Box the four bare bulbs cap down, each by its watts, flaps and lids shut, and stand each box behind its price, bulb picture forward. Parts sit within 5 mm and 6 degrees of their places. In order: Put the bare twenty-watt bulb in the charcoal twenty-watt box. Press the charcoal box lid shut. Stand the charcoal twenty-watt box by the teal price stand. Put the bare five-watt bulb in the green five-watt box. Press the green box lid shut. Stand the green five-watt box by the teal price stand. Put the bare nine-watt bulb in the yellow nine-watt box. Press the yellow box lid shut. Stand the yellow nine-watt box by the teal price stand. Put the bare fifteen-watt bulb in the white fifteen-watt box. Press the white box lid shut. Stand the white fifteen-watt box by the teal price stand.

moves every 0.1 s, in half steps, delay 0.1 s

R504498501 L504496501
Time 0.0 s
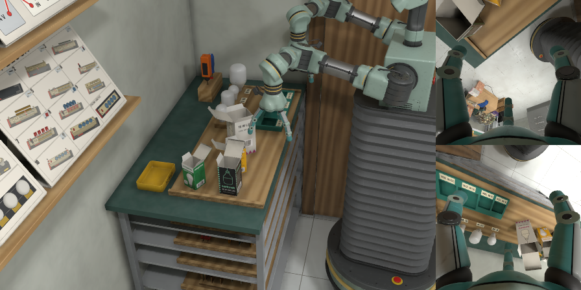C535 R568744719500600500461500408142t500418647i571541647m429541647e609694775 L536750626500600500539500592142t500582647i571459647m429459647e568709685

R504492501 L504492501
R504480501e498486500 L504480501e498488500
R504462501e498466500 L504462501e498470500
R504442501e498448500 L502442500e498450500
R504430502e500436498 L504428501e500438500
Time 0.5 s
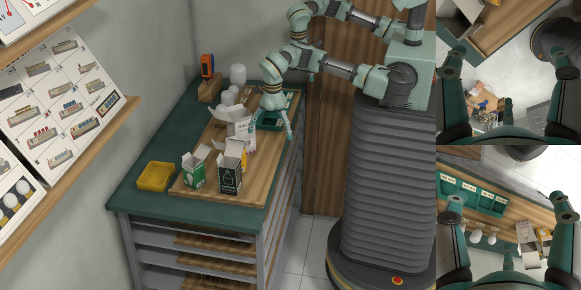C535 R568741719500600500461500408142t500418647i571541647m429541647e609691775 L536747626500600500539500592142t500582647i571459647m429459647e568707685

R504428502e501436496 L504426501e500436498
R504434502e500440498 L504432501e500442498
R504438501e498444498 L502438502e498446500
R502442500e498446498 L502440502e498448500
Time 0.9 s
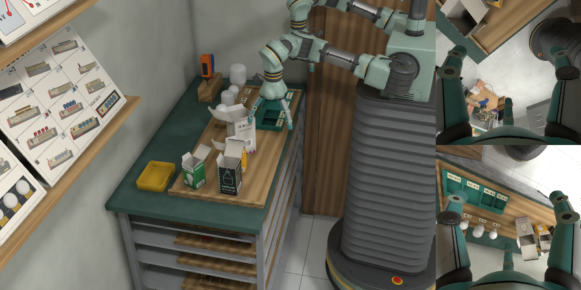C535 R568730719500600500461500408142t500418647i571541647m429541647e610681775 L536736626500600500539500592142t500582647i571459647m429459647e568696685

R502444500e498448500 L502444502e498452500
R502456500e496456501 L504456501e498462502
L504472501
hold
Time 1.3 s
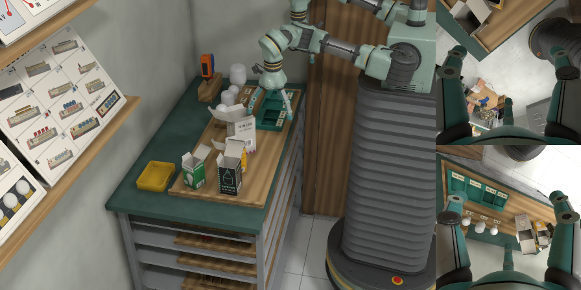C535 R568722719500600500461500408142t500418647i571541647m429541647e610672775 L536728626500600500539500592142t500582647i571459647m429459647e568687685

hold
R504498502
hold
hold
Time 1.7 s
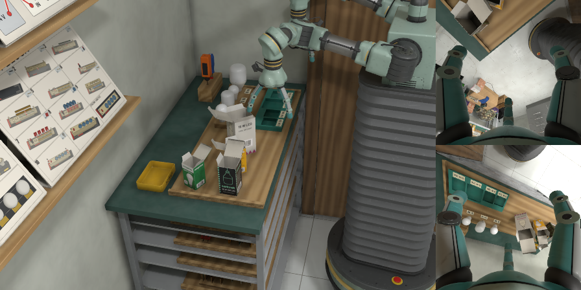C535 R568721719500600500461500408142t500418647i571541647m429541647e609671775 L536727626500600500539500592142t500582647i571459647m429459647e568686685

hold
B501502502
R504496501 B505507509
B512514520
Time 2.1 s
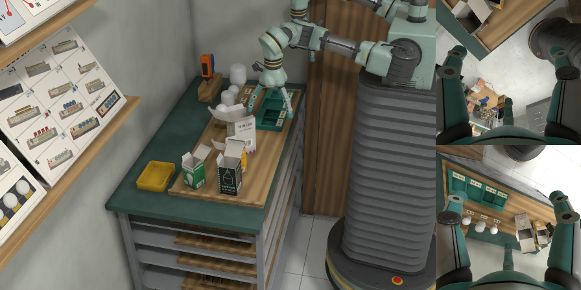C535 R568721718500600500461500408142t500418647i571541647m429541647e609670775 L536726625500600500539500592142t500582647i571459647m429459647e568686685

B518522531
B524531541
B529538550
B533544559
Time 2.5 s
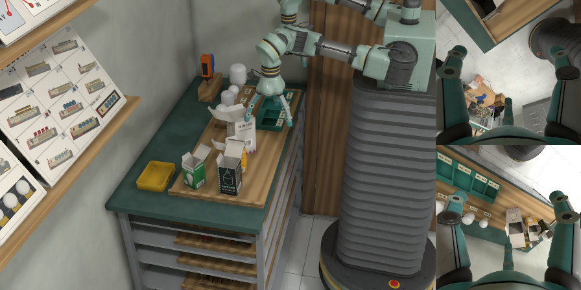C535 R554720703500600499470499405142t500418647i571541647m429541647e593671763 L531726607500600500530500595142t500582647i571459647m429459647e559686671

B536549566
B539554571
B541557575
B542559577
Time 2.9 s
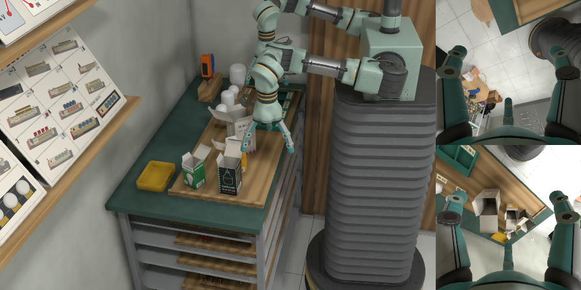C535 R531721665500600500489500401142t500418647i571541647m429541647e560670734 L527726566500600500511500599142t500582647i571459647m429459647e543686637

B542559578
B542559578
B541557576
B539554572
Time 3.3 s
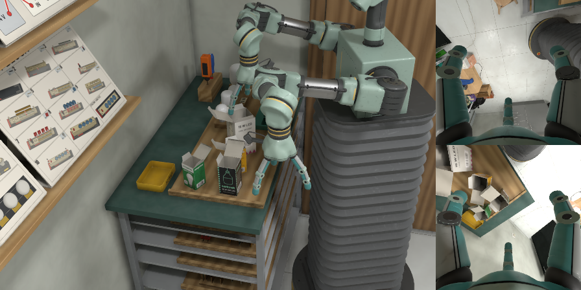C535 R515721616501600500511500401142t500418647i571541647m429541647e527670691 L532727519500600500489500599142t500582647i571459647m429459647e532686592

B536550566
B532545559
B528538550
B523530541
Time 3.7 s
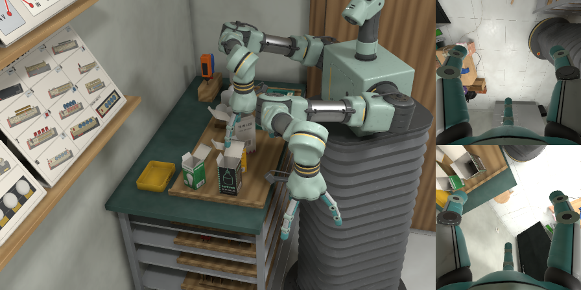C535 R510721573500600501529500404142t500418647i571541647m429541647e507670648 L545727481500600501471499596142t500582647i571459647m429459647e532685552

B518523532
B512515522
B506507510
hold
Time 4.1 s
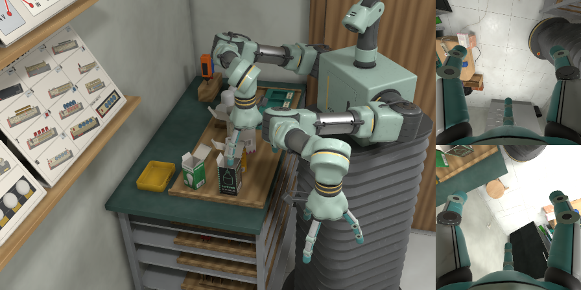C535 R511721555500600500537500407142t500418647i571541647m429541647e501670626 L553727466500600501463500593142t500582647i571459647m429459647e534685533

hold
hold
hold
hold
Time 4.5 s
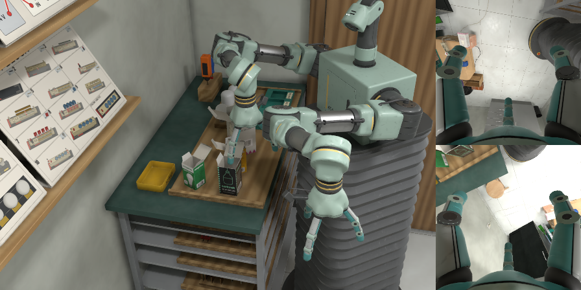C535 R511720557500600500537500407142t500418647i571541647m429541647e500670625 L553726468500600500463500593142t500582647i571459647m429459647e534685532

hold
hold
hold
hold
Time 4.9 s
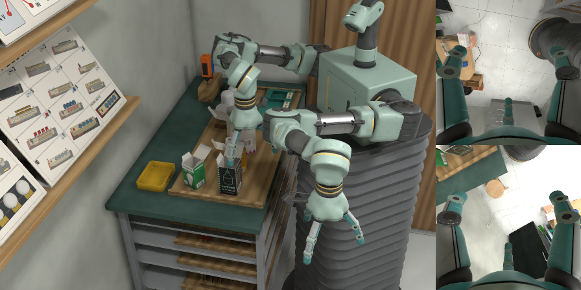C535 R510721555500600500537500407142t500418647i571541647m429541647e501670624 L553727466500600500463500593142t500582647i571459647m429459647e534686531

hold
hold
hold
R498498528t500501500i499500500m501500500
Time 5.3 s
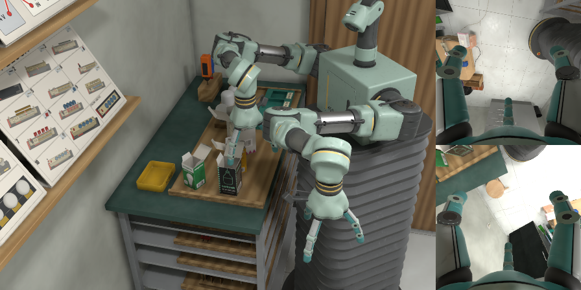C535 R511720556500600500537500407142t500418647i571541647m429541647e501670625 L553726467500600500463500593142t500582647i571459647m429459647e534686531

R497500558t500505501i494497502m506497502
R493508600t500503500i498498500m502498500
R493518632t500507502i491494503m509494503
R491528654t500501499i500500499m500500499
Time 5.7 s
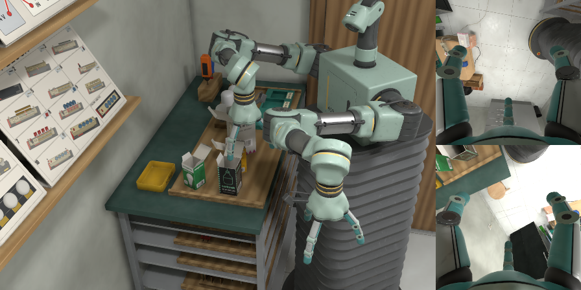C535 R510721564500600500537500407139t500422647i567539648m433539648e498671631 L553727466500600500463500593142t500582647i571459647m429459647e534686531

R489534664t500504501i495497501m505497501
R489538664t500514502i482490503m518490503
R491538664t500503499i499500498m501500498
R492540662t500500498i503502497m497502497
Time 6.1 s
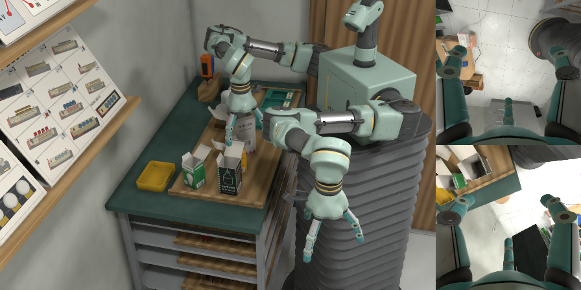C535 R508727590500600499537499407114t500432649i555532650m445532650e493676655 L553726467500600500463500593142t500582647i571459647m429459647e534686531

R491540664t500499499i501501499m499501499
R491542664502498500500t500515501i482490501m518490501
R491540664t500504499i498499499m502499499
R492542662t500502499i502501499m498501499
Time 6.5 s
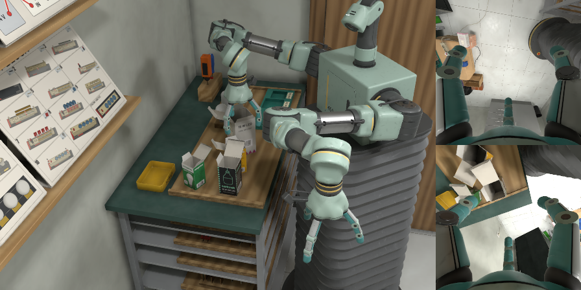C535 R506734616500600499537499407103t500438648i550529649m450529649e496682682 L553726467500600500463500593142t500582647i571459647m429459647e534686531

R492542662t500505499i498499499m502499499
R490542660t500499500i502501499m498501499
R492540660t500503500i495497500m505497500
R492540660t500498500i502501499m498501499
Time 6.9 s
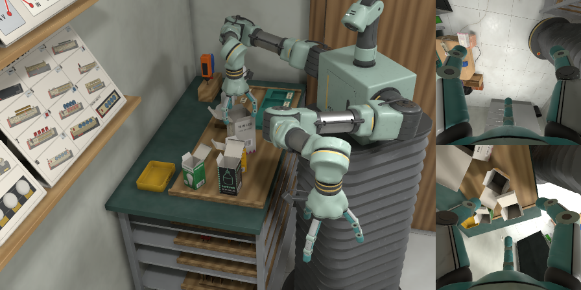C535 R504741642500600499538499407105t500439647i552530648m448530648e508688709 L553726467500600500463500593142t500582647i571459647m429459647e534686531

R492540660t500502499i499499499m501499499
R492540660t500506500i495497500m505497500
R490540660t500503500i498499500m502499500
R492542660t500505500i494496500m506496500
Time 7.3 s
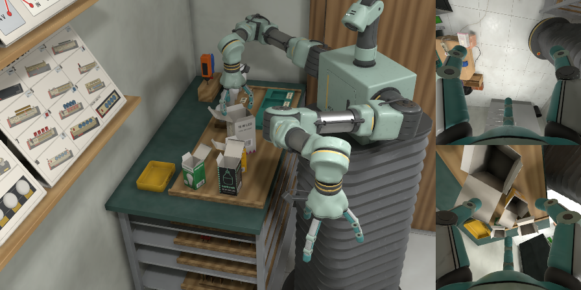C535 R502748668500600499538499407098t500443647i549529647m450529647e529696730 L553726467500600500463500593142t500582647i571459647m429459647e534686531

R492542660t500512500i484491499m516491499
R492542660502498500500t500502500i499499500m501499500e611534544
R490540662t500505500i492495499m508495499e598528535
R490540662t500498500i505503500m495503500e584522525
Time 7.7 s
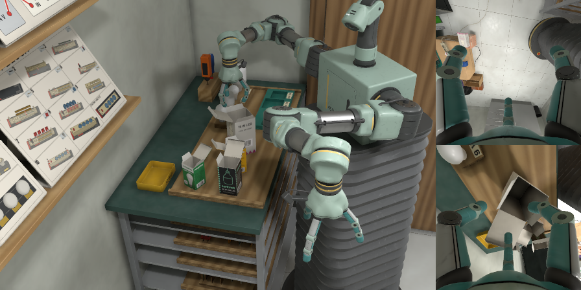C535 R500755694500600499538499408082t500449647i542524647m458524647e549703741 L553726467500600500463500593142t500582647i571459647m429459647e534686531

R492540662t500501500i501501500m499501500e574514519
R492542660e559510513
R492542660t500503500i498499500m502499500e541510507
R490542660t500505499i493496499m507496499
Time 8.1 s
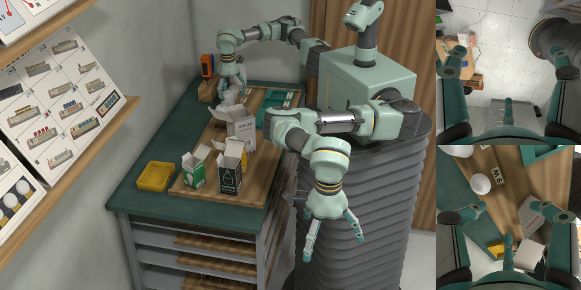C535 R498762720501600499539499408083t500450647i543525647m457525647e563706745 L553726467500600500463500593142t500582647i571459647m429459647e534686531

R490542660t500503500i497498500m503498500
R490544656t500505499i494497499m506497499
R491544650t500510499i489494498m511494498e480500497
R492540624t500502500i497498500m503498500e474504495
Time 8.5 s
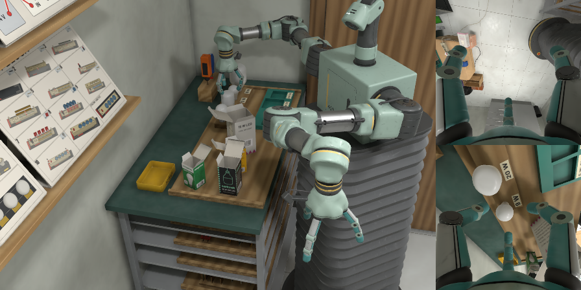C535 R496770746501600499538499408070t500456646i537521646m463521646e567706745 L553726467500600500463500593142t500582647i571459647m429459647e534686531

R494534594i504502501m497502501e472506495
R497518554
R499508526
Rm498501500
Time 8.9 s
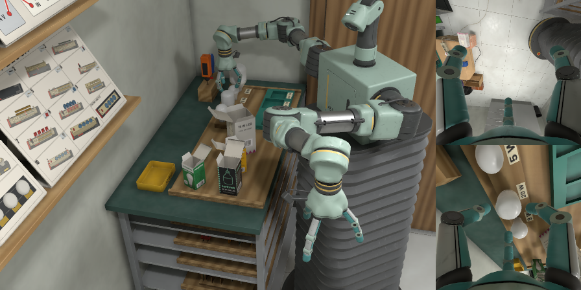C535 R495775761500600499539499408070t500457646i537522647m463521647e563707745 L553726467500600500463500593142t500582647i571459647m429459647e534686531

hold
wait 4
R504494497
hold
hold
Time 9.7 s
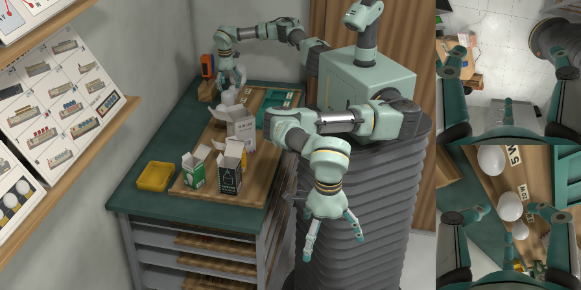C535 R495775761500600500539500408072t500457646i538522647m462522647e563707745 L553726467500600500463500593142t500582647i571459647m429459647e534686531

R504494497
hold
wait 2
R502520496t500502500i497498500m503498500
R503544494t500506499i492495498m508495498
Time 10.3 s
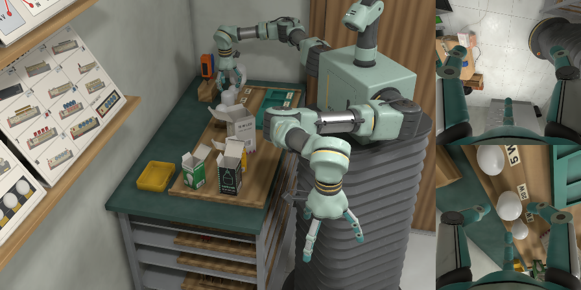C535 R495775761500600500539500408072t500457646i538522647m462522647e563707745 L553726467500600500463500593142t500582647i571459647m429459647e534686531

R503562492t500502500i498499500m502499500
R503562492t500499500m499501500
R503544494i503502501m497502501
hold
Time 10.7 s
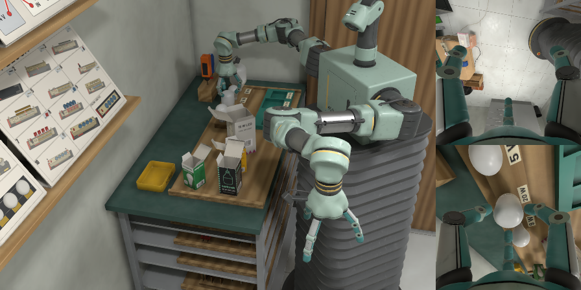C535 R495783760500600500539500408064t500459646i535520646m466520646e562708744 L553726467500600500463500593142t500582647i571459647m429459647e534686531

hold
Rt500504500i496498500m503498500
Rm504497500
Rt500504500i496497500m504497500
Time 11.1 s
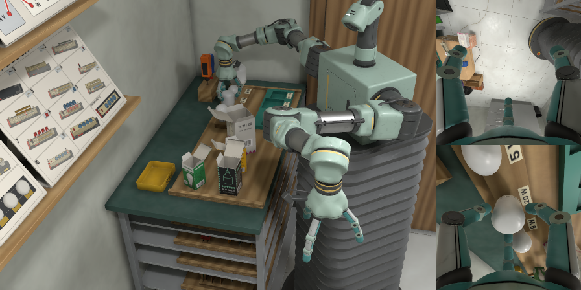C535 R495787760500600500539500408066t500459646i535521647m465521647e561708744 L553726467500600500463500593142t500582647i571459647m429459647e534686531

Rt500504500i495497500m504497500
Rt500504500i495497500m505498500
Rt500501500i498499499m502499499
Rt500503499i495497498m506497498
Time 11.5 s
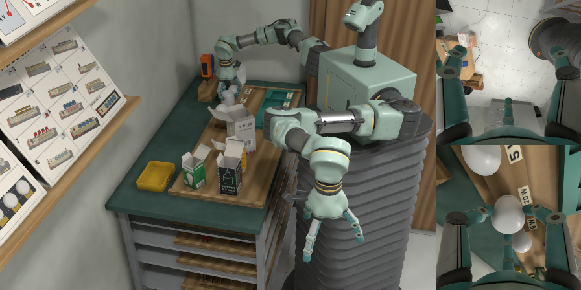C535 R495787760500600500538500408057t500463647i531518647m469518647e561708744 L553726467500600500463500593142t500582647i571459647m429459647e534686531

Rt500507498i490494497m510494497
Rt500509498i488493497m511493497
hold
Ri489494497
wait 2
R502468498
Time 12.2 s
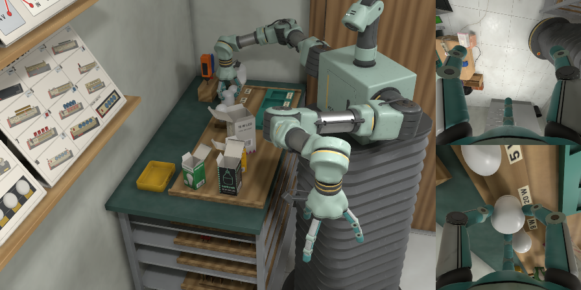C535 R495787760500600500539500408055t500464646i530517647m469517646e561708744 L553726467500600500463500593142t500582647i571459647m429459647e534686531

R502436498e510498501
R502392496500498502500
R503362492
R504344480500494500500
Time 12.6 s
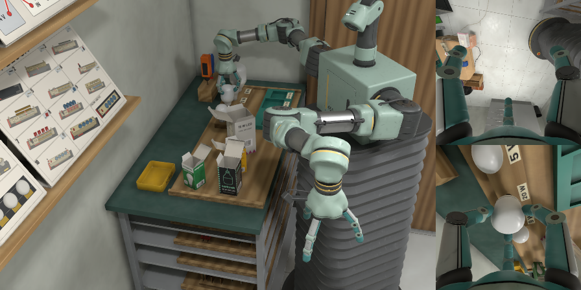C535 R495777760499600500539500408055t500464646i530517647m469517646e563708745 L553726467500600500463500593142t500582647i571459647m429459647e534686531

R505338464500490498500
R505344442500484498500e492466499
R504354420500478500500
R503374396500472500500
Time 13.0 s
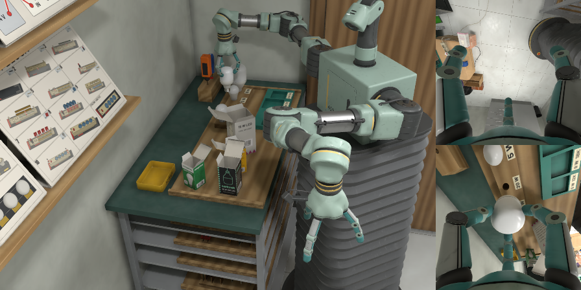C535 R495752754500600500544500410055t500464646i530517647m469517646e565702745 L553726467500600500463500593142t500582647i571459647m429459647e534686531

R504394375500466500500
R504420355500460498500
R505442345500456498500
R506464338498454498500
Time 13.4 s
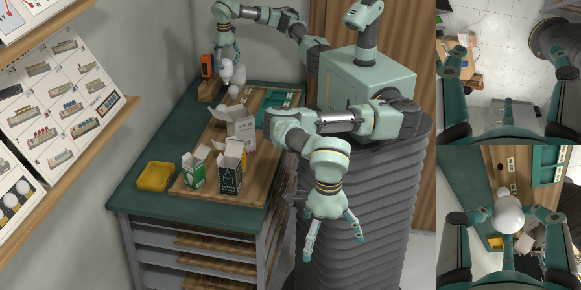C535 R495736735499600501560501420055t500464646i530517647m469517646e563698745 L553726467500600500463500593142t500582647i571459647m429459647e534686531

R505480333498452500500
R505490331498452500500
R507494334500452500500
R507494334498454500500
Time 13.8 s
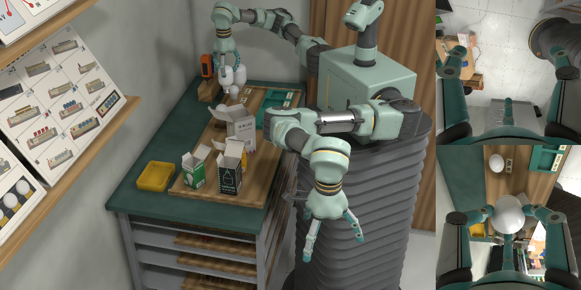C535 R495732708499600500579501438055t500464646i530517647m469517646e554697742 L553726467500600500463500593142t500582647i571459647m429459647e534686531

R507494334498454500500
R505494331498454500500
R505494331500452500500
R505494333500452500500e369502407
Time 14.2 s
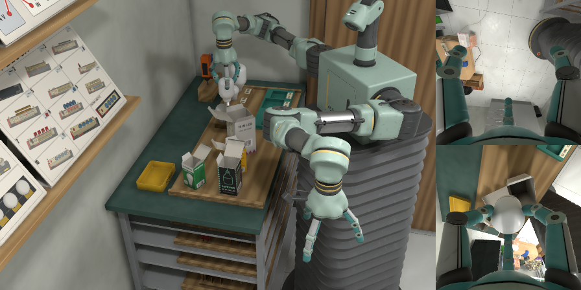C535 R495732682499600500592501460055t500464646i530517647m469517646e538698736 L553726467500600500463500593142t500582647i571459647m429459647e534686531

R505494333500452500500
R505498333498454500500
R507504334498454500500
R507514336498454500500
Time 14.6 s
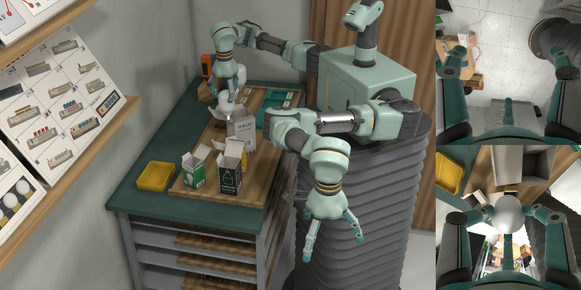C535 R495732655499600500599501486055t500464646i530517647m469517646e517699720 L553726467500600500463500593142t500582647i571459647m429459647e534686531

R506526341500456500500
R504546353500460500500
R506564372500464500500
R506574408498474500500
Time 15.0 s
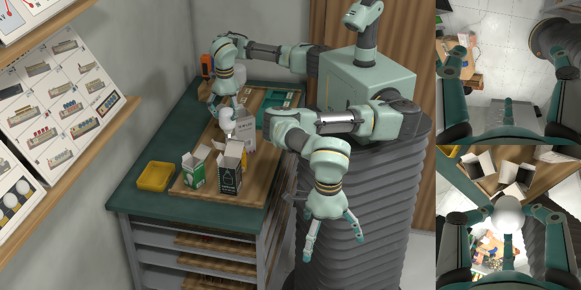C535 R496737630500600501600500510055t500464646i530517647m469517646e501700698 L553726467500600500463500593142t500582647i571459647m429459647e534686531

R505572444498484500500
R505550474
hold
R502508498498498502500
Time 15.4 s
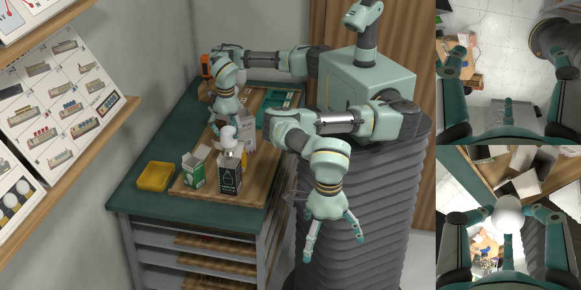C535 R496748621500600500598500519055t500464646i530517647m469517646e496708688 L553726467500600500463500593142t500582647i571459647m429459647e534686531

R502500500
hold
hold
R500526500
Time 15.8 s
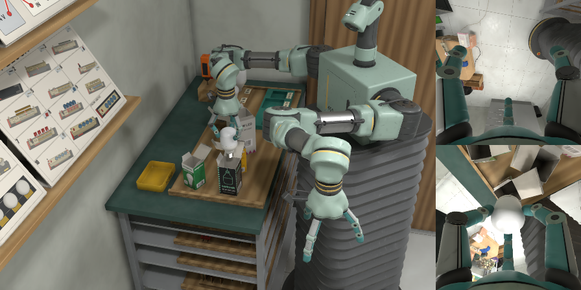C535 R496749620500600500598500520055t500464646i530517647m469517646e496709688 L553726467500600500463500593142t500582647i571459647m429459647e534686531

R496556499
R496590501502502500500
R498604502e513572506
R500604502e516572504
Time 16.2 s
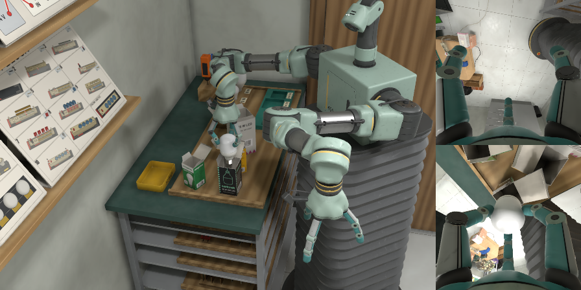C535 R495758620500600500598500520055t500464646i530517647m469517646e497713689 L553726467500600500463500593142t500582647i571459647m429459647e534686531

R502592500500500500500
R502572500
R504554501
R504532501
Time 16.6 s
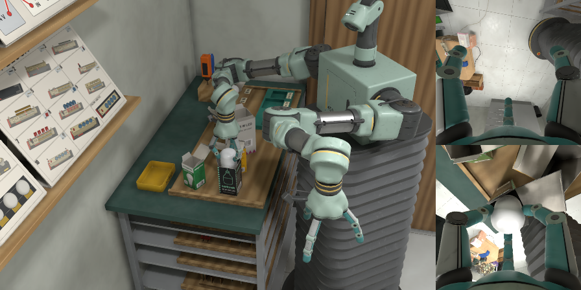C535 R495773621500600500598500519055t500464646i530517647m469517646e499723689 L553726467500600500463500593142t500582647i571459647m429459647e534686531

hold
hold
hold
hold
